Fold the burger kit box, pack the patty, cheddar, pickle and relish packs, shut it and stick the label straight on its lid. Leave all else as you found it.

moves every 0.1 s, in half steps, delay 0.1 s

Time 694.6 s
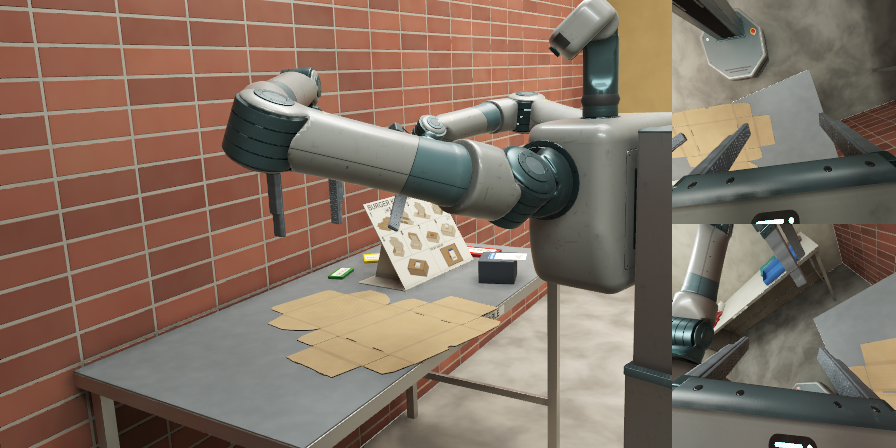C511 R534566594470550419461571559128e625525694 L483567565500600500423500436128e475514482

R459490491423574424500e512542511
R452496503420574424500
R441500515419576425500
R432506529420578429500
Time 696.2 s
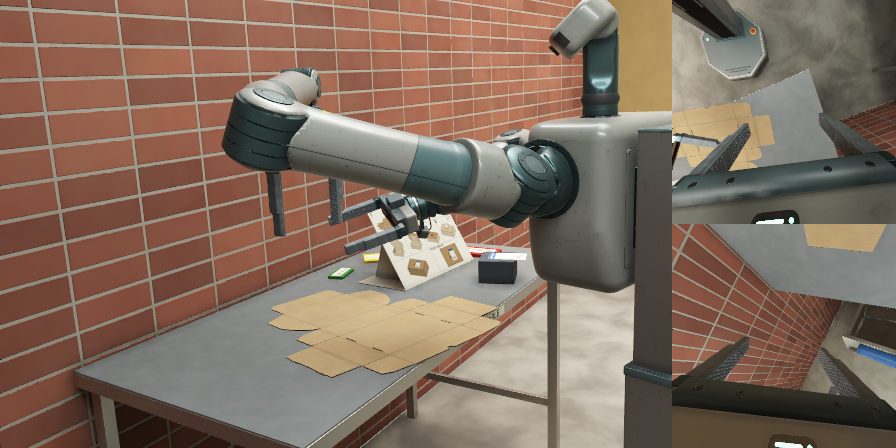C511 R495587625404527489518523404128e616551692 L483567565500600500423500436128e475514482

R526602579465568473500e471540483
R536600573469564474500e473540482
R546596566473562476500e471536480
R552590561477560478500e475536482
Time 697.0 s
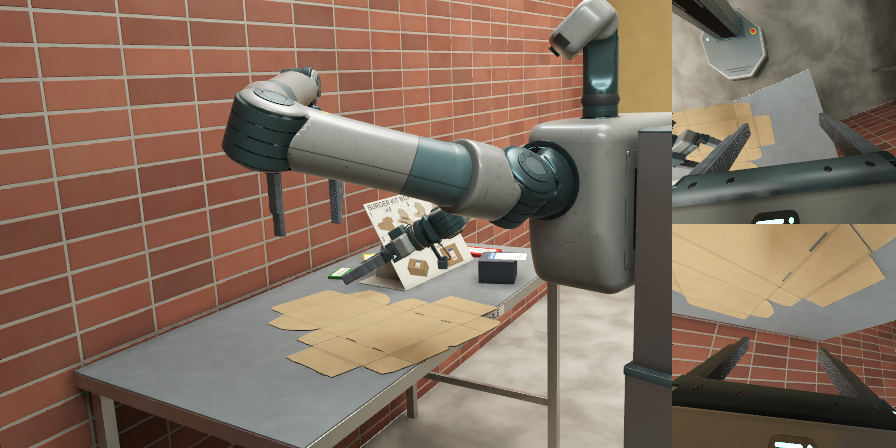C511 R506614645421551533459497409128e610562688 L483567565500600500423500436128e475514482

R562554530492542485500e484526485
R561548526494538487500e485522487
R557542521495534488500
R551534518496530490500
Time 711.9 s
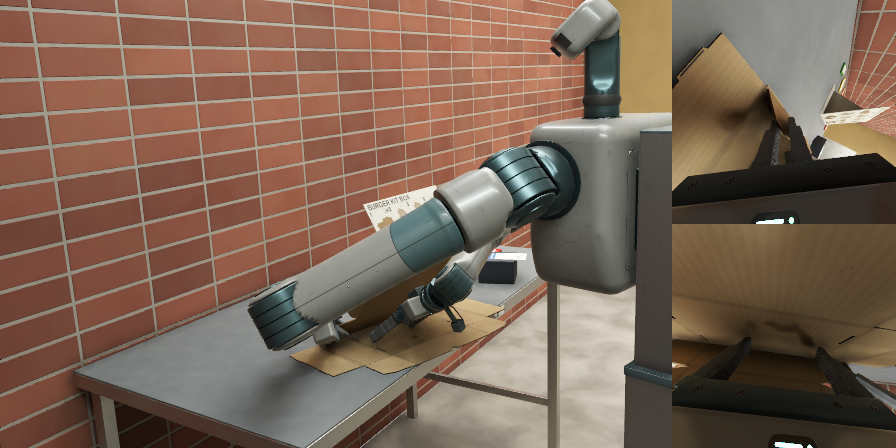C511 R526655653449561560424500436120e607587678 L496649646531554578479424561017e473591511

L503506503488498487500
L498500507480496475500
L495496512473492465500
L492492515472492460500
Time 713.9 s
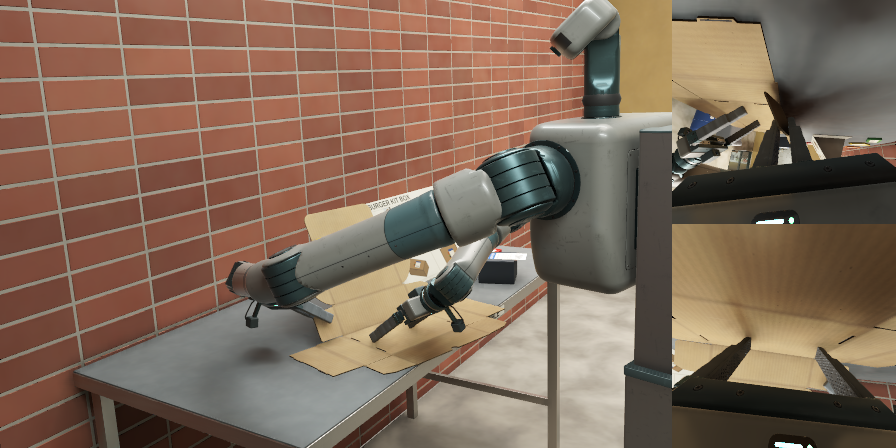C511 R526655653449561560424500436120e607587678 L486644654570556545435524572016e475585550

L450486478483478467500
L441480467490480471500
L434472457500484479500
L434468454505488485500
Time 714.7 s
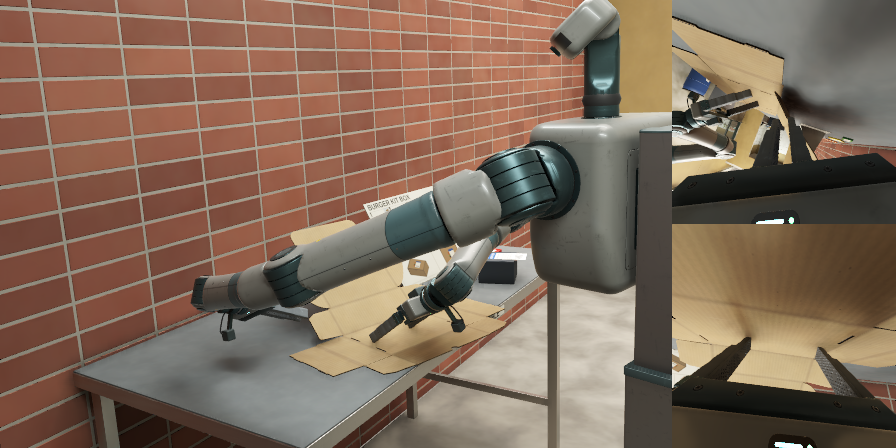C511 R526655653449561560424500436120e607587678 L471638646574542552433544560016e476586551

hold
hold
R517514504486502488470 L510500493491492502484e481490449
R525498510480504483500 L522500486484482503500
R533484516473504476500 L531498475477474505500
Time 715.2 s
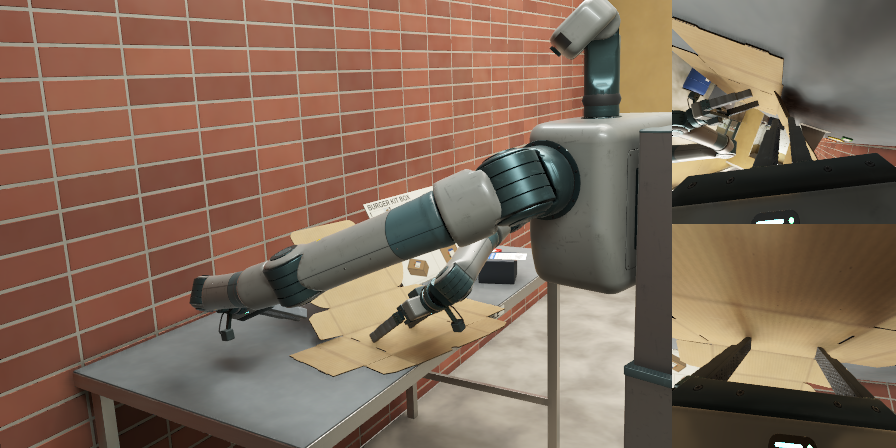C511 R527655653451564559423500436092e608585679 L471638646573543552432544558000e474585546

R533472521467504473500e535444544 L541496468471468504500
R528468526466504471500e535438544 L546492464469464504500
R525478531463502471500e533438540 L550492463466462504500
R520492534462502470500 L552492462466462504500
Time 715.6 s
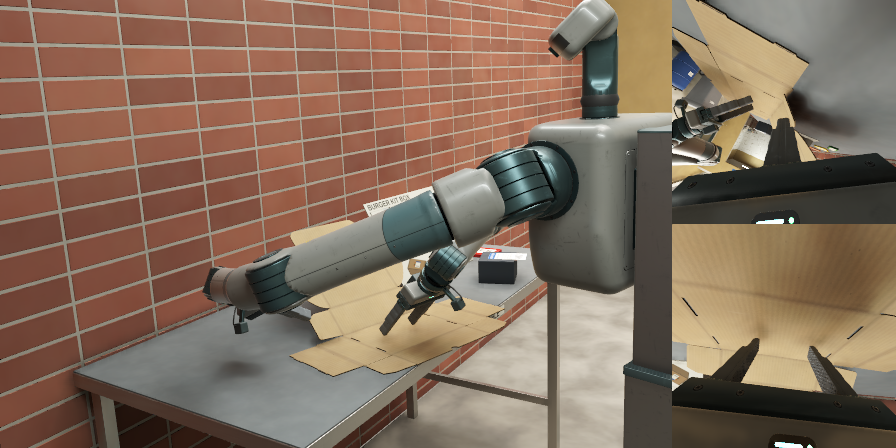C511 R531652656460577550422501437090e612579684 L476637642565552556424549542000e470582531

R515500538459500470500 L549494461466462504500
R514504536459500470500 L550494460466462504500
R514504536459500470500 L549494459466462504500
R515504535459500470500 L550494460466462504500e486430464
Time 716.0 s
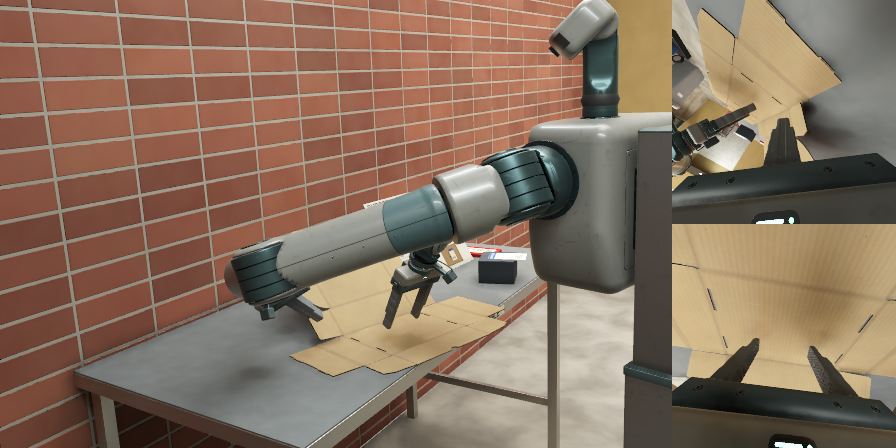C511 R533651662475591533422501438090e617572689 L483636636551564557416552516000e467573517

R514502536460500471500 L550494460466462504500e487428477
R514502536460500471500 L552494459467462505500
R514502536460500471500 L553494457467462505500
R513510532463500471500 L557496456467462505500
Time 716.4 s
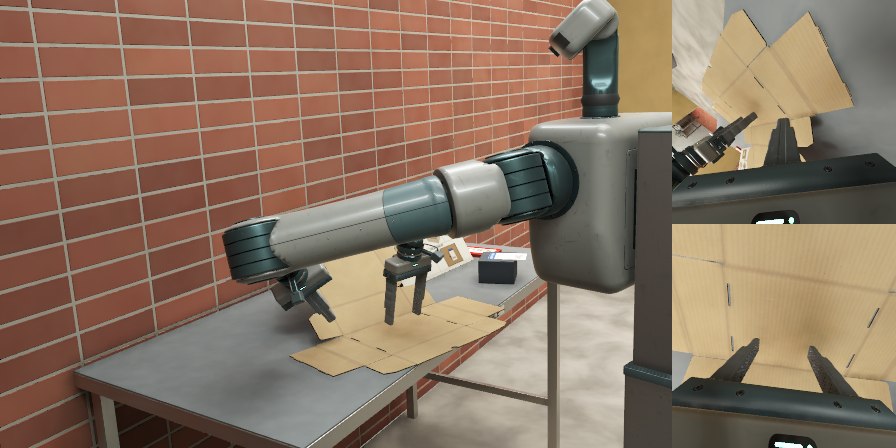C511 R535652668490599513422501438090e619569691 L490635630538576553414551489000e465562512

R510524526469500477500 L563498456466462507500
R508538517478500485500 L572504457466462510500
R505544509 L584508459468460513500
R504538504496500496500 L598516460471462516500
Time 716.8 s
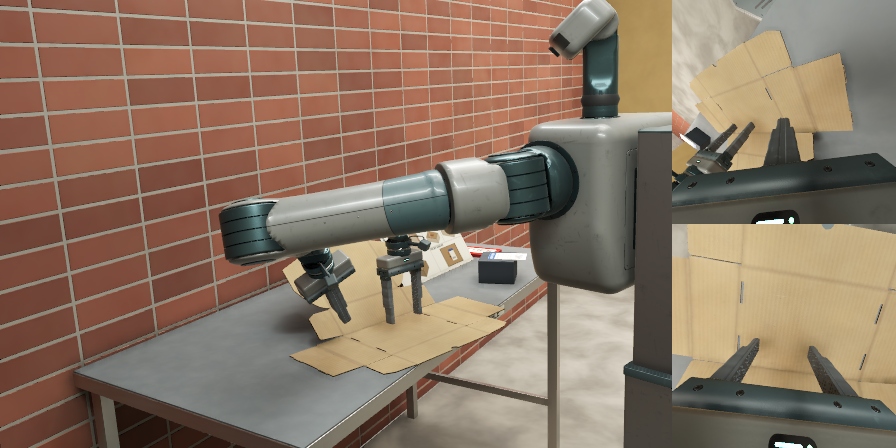C511 R537654672504600495422500437090e617571689 L499635624525586545417543464000e464555513

R504526502 L612524463476468521500e502506595
L622534471482474525500
L626542481489482526500
L628546487496488528500
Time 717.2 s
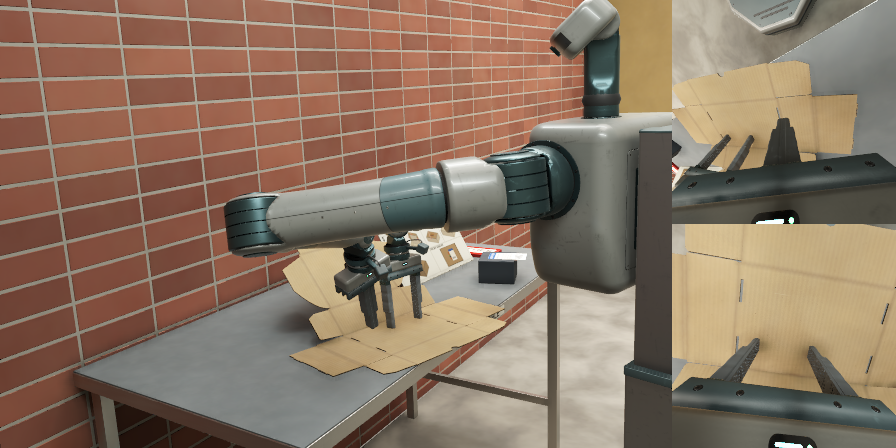C511 R537657673505600493422500437090e616573688 L516638617509593536422528444000e464556526

L629548491499494528500
L631550492501496528500
L632550494501496528500e589594681
L632550494501496528500e610600681
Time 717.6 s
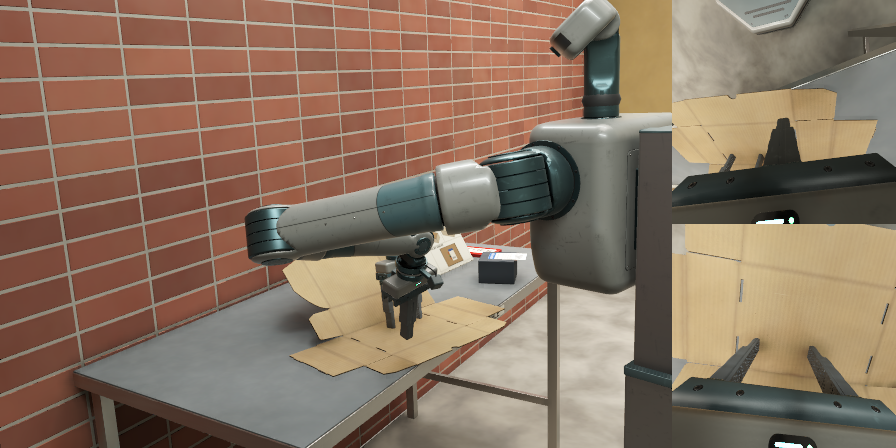C511 R537657673505600493422500437090e616573688 L535645616493594533421515440000e469566549

L629552494501496528500e629600675
L611558497500498524500
L575568505500498518500
L539566510
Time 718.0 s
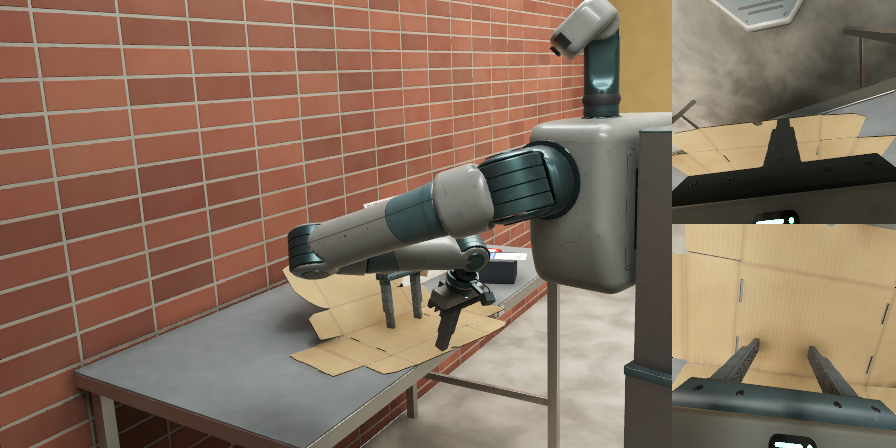C511 R537657673505600493422500437090e616573688 L555653615478592533421504438000e487582576

L515550508
hold
hold
hold
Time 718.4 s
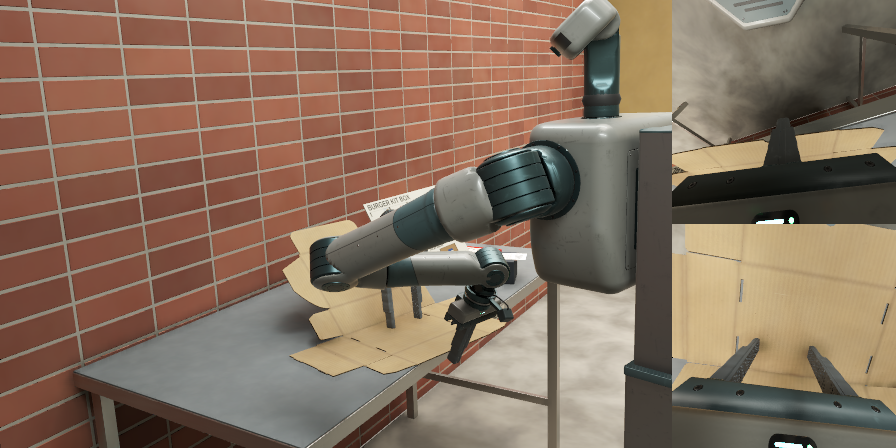C511 R537657673505600493422500437090e616573688 L559661616474591533422500438000e494590581

hold
hold
hold
L492502510
L486500521e490482501
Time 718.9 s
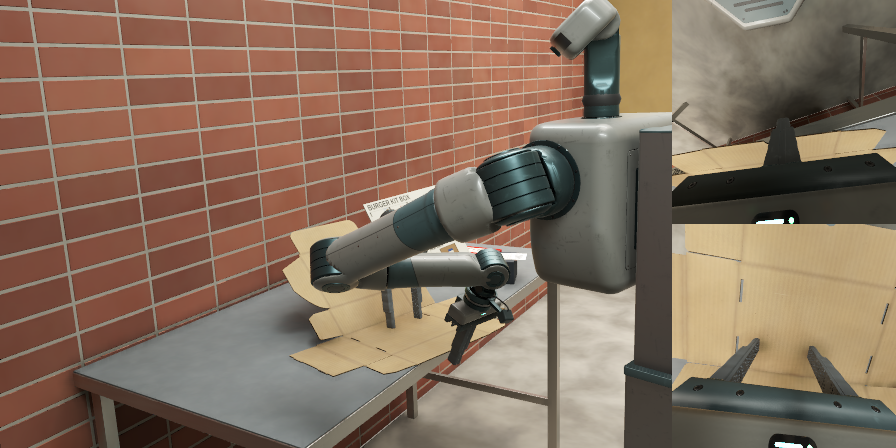C511 R537657673505600493422500437090e616573688 L559662616474591533422500438000e494590580

L482492525e489474502
L485482522
L486470518
L488458516
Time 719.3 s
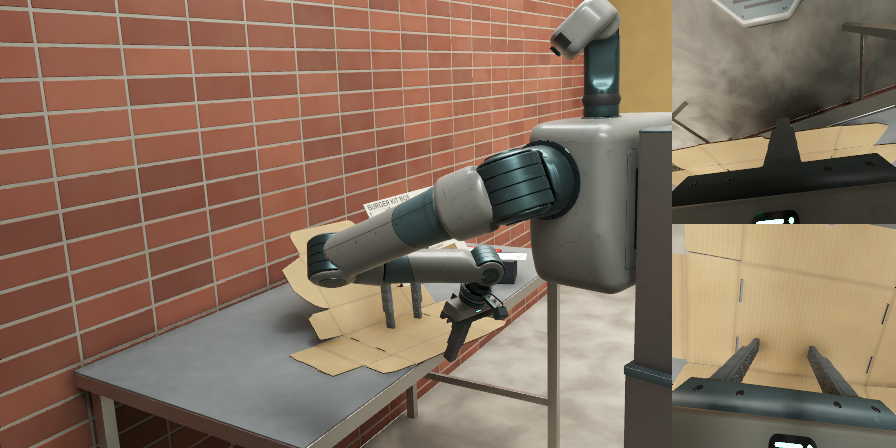C511 R537657673505600494422500438090e616573688 L557660619474591533421500438000e493587581

R504520499 L485448519
L482442525e484452509
Re497502497 L476438533e484446509
L471440540e481440506
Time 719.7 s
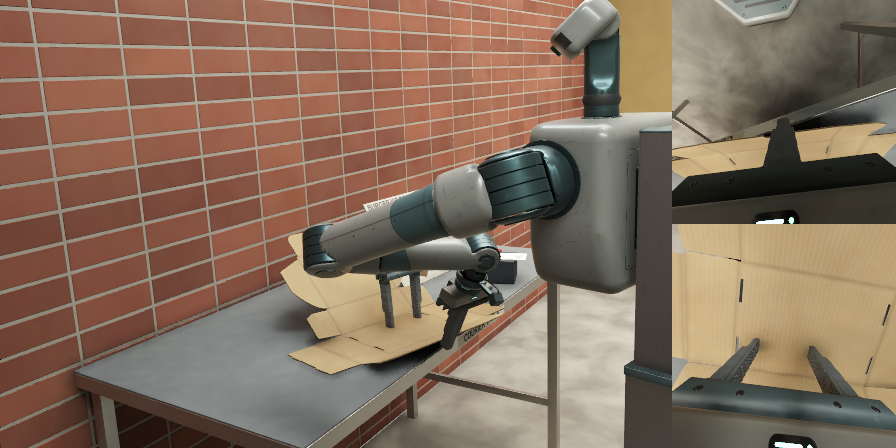C511 R537657673505600494422500438090e616572688 L556653621475591532421500438000e491582581

L467444544
L462450548
L458460552
L455470557
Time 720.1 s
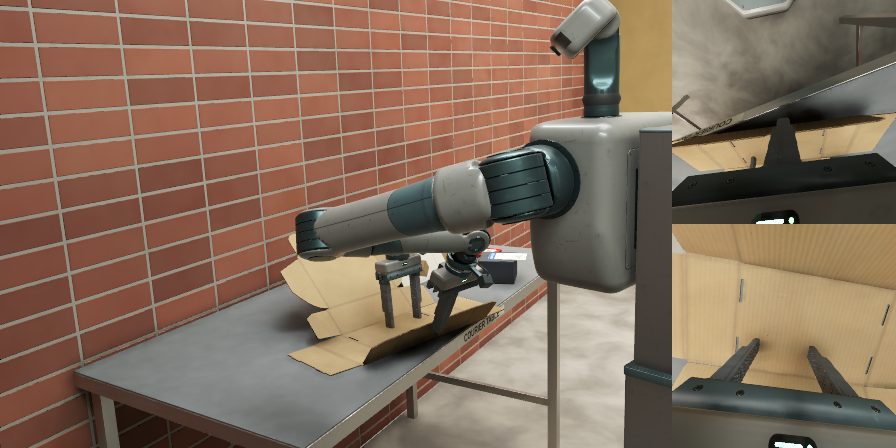C511 R537657673505600494422500438090e615572688 L551644627474591533421500438000e488574582

L452484560
L450496561e485472489
L452510560
L455520557
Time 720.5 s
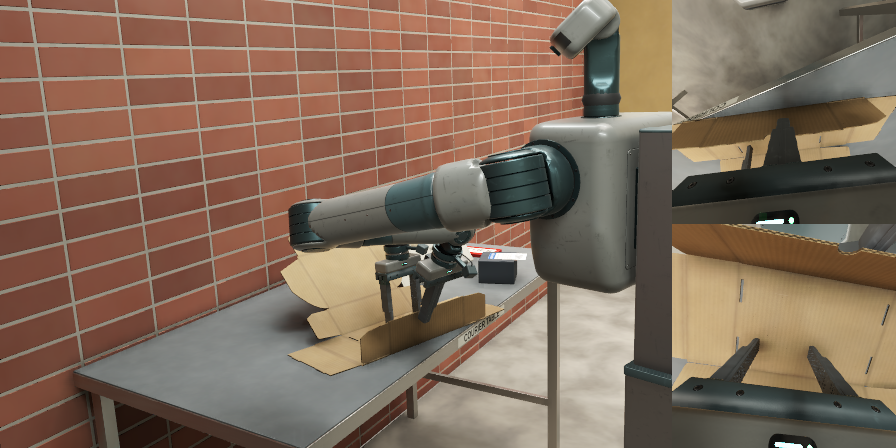C511 R537657673505600494422500438090e615571688 L544642636474591533421500438000e485568580

L459530550
L465534542
L474528528
hold
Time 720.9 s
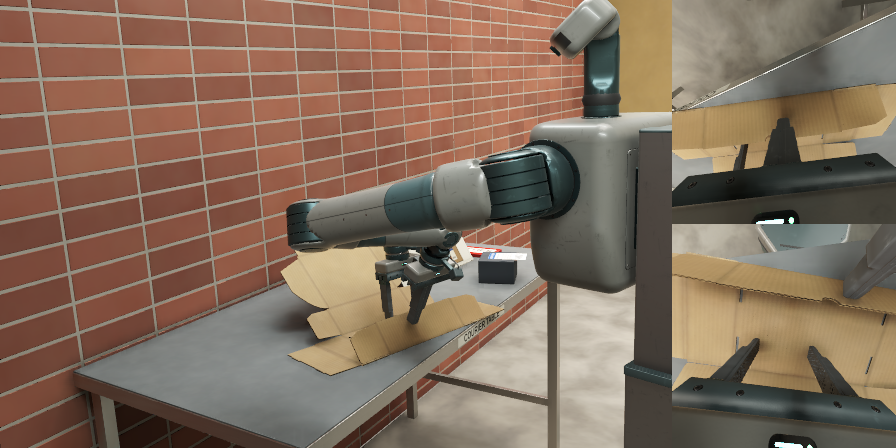C511 R537657673505600494422500438090e615572688 L538645643474591533421500438000e484568579

L493510507
hold
hold
hold
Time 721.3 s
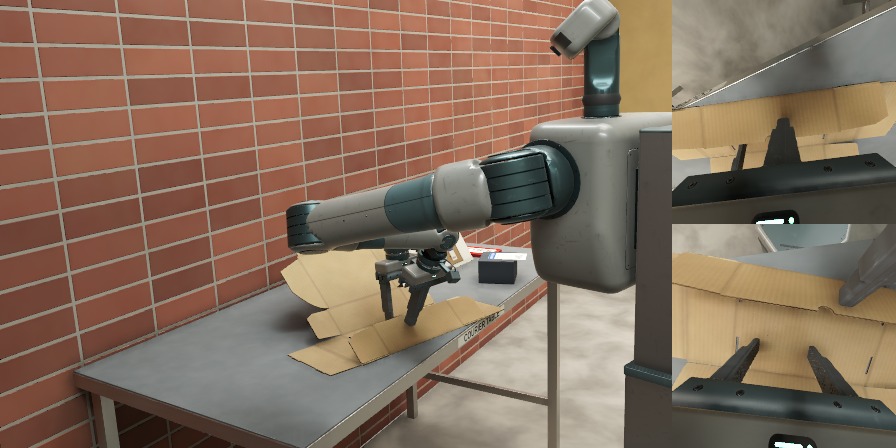C511 R537657673505600494422500438090e615572688 L537647644474591533421500438000e484569578

hold
L514486479
L532470458e502488509
L551466435e506490513
